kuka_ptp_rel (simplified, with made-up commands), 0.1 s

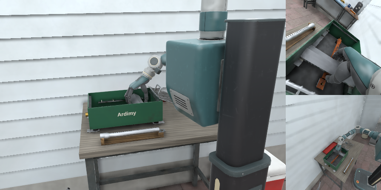R joints 89 30 -103 86 115 -45 -35, 544 39 871, -8 2 -100, 17 99 1, 67, tips 15 6 124, 21 88 126, 4 88 125, -12 89 122, -28 90 109. Torso joints 651. Base. Camera -483 444 1284, 87 -37 -32, -40 -92 -3

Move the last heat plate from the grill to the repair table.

PTP_REL {A1 0.48, A2 -0.01, A3 -0.35, A4 0.10, A5 0.44, A6 0.08, A7 -0.03}
GRIP(67.9)
SET_torso({t1 -3.0})
